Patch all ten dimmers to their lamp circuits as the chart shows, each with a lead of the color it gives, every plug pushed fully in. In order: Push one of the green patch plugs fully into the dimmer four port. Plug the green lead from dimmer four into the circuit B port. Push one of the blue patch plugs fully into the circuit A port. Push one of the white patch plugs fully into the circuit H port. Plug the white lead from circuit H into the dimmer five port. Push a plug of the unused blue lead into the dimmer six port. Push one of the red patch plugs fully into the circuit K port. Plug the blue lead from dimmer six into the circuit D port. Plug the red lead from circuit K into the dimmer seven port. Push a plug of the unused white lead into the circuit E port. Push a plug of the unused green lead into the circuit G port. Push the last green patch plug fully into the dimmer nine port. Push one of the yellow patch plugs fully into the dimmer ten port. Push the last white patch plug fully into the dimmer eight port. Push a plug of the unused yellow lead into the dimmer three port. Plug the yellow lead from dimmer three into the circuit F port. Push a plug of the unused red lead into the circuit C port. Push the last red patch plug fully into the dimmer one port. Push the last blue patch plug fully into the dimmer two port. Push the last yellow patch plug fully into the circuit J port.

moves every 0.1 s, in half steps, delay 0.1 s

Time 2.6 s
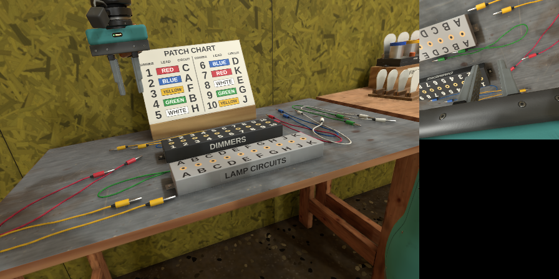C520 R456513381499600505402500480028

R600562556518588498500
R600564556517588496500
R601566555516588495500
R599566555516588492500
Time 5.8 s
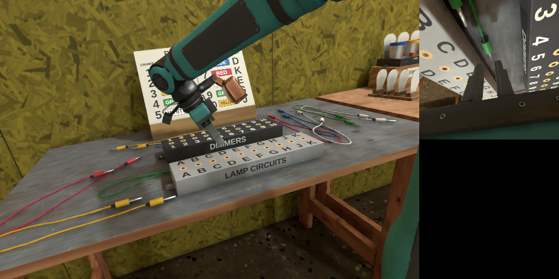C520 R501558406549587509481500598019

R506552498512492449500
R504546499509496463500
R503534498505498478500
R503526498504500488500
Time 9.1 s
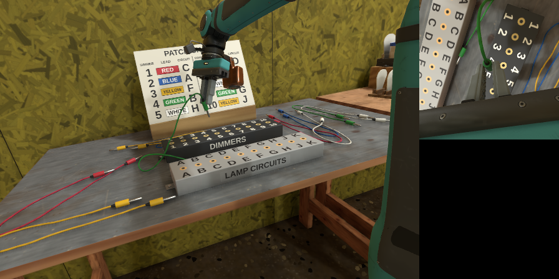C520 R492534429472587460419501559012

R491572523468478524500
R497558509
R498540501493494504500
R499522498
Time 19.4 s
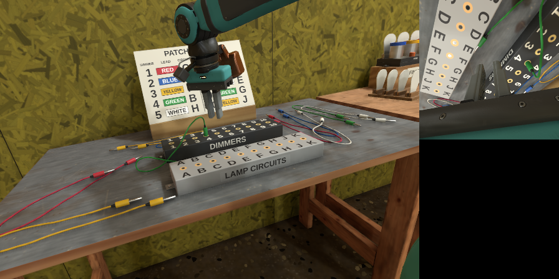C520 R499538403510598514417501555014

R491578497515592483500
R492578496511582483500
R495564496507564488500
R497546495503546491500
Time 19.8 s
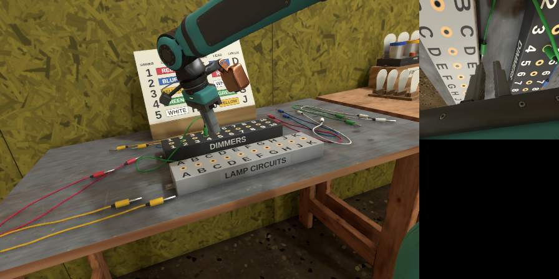C520 R497549403527595514454500589014

R499526496
hold
R502502499500504500500
hold
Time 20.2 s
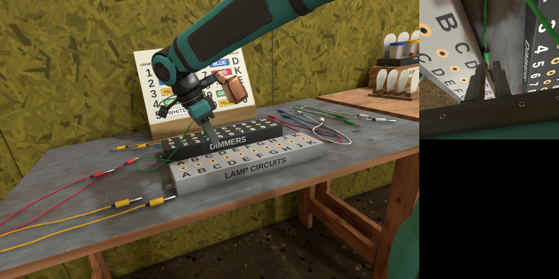C520 R497555402533594510473500596014

hold
hold
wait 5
R497510499501504494497
R492526498502508489500
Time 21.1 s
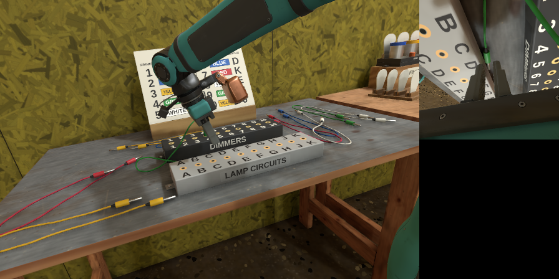C520 R497555402533594509473500596014

R483554497505514478500
R481574496506516472500
R485576496505512475500
R491564497502508482500
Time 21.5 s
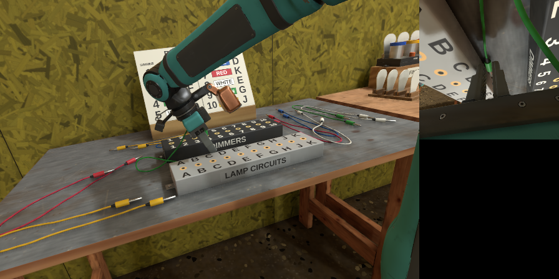C520 R494563402544590509480500598011

R498538497
R501518497
R502506499502500499500
R502500499
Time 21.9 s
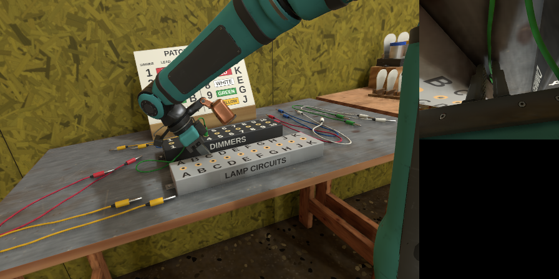C520 R493570402549587508482501598011

hold
hold
R502498499500500500489
hold
hold
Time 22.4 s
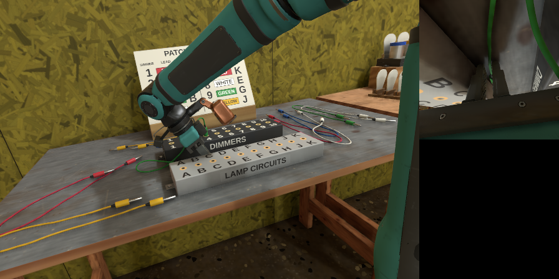C520 R493570402549587509482500598003

hold
hold
hold
R499492503500496500500
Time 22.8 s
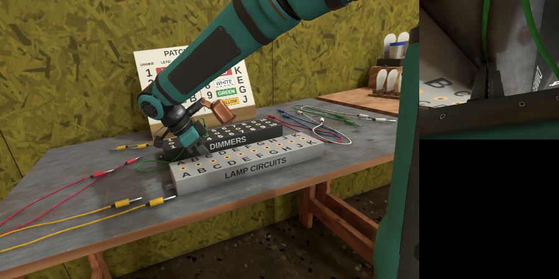C520 R493570402549586509482500598002

R496486508500490500500
R484484520501476502500
R475488531501462502500
R469494537501456502500
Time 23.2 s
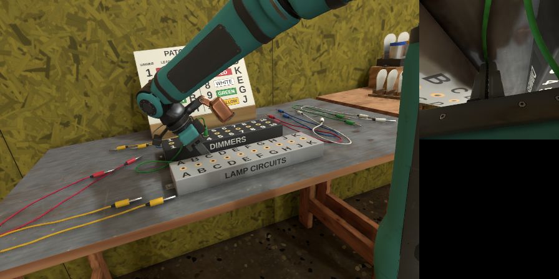C520 R492569404549587512475500597002

R471500536502456499500
R479506526502468499500
R488510515500480500500
R494508506501490502500
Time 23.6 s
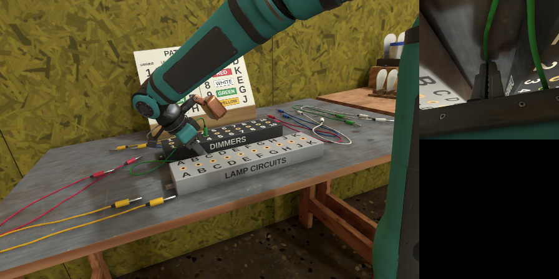C520 R488569409545586523455500589002

hold
hold
hold
R502498499500500500516
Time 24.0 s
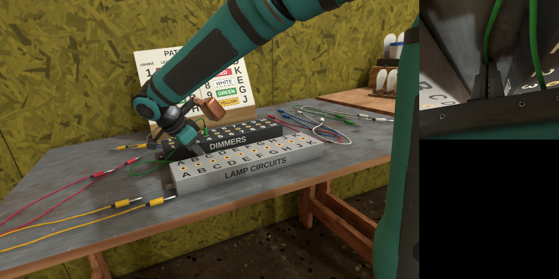C520 R487570410544587524453500588002

R502496499
R502486499497500502500
R502474499496500508500
R502452499491500515500
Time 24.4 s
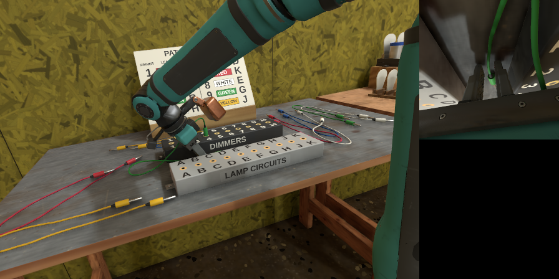C520 R487569410544587523453500588018

R503434501486500526500
R506432501481498537500
R507440503478498543500
R515454504481498537500
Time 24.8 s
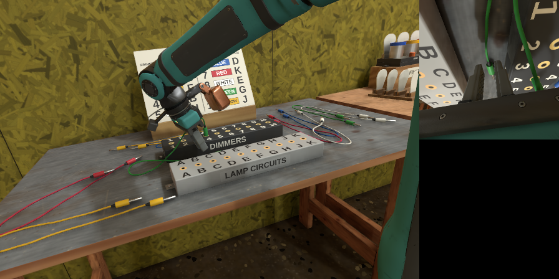C520 R487560410531594517452500588018

R521466510488496525500
R532476515498496504500
R539484520507496488500
R537492519513496480500
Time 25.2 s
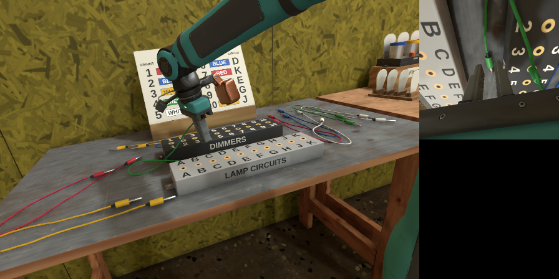C520 R491555412520597511450500587018

R529494515513496480500
R518496510509498485500
hold
R506498501
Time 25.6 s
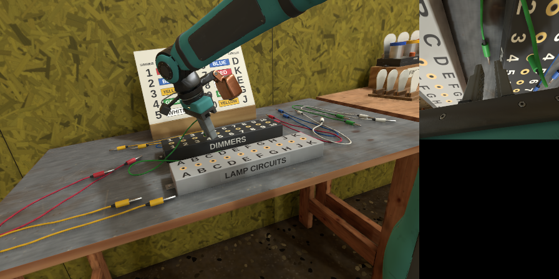C520 R495555414528594517449500586018

hold
hold
hold
R502502499504500495510
R503508498508502487500
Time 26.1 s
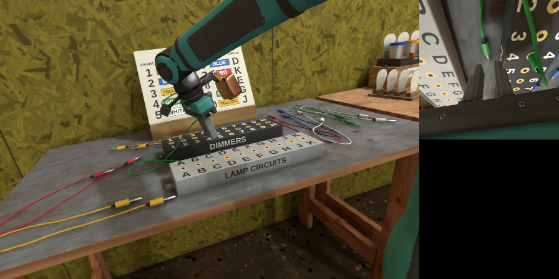C520 R495555414530594517449500586018

R506520498515504476500
R508532497522508461500
R511546498526510452500
R511556498528510448500
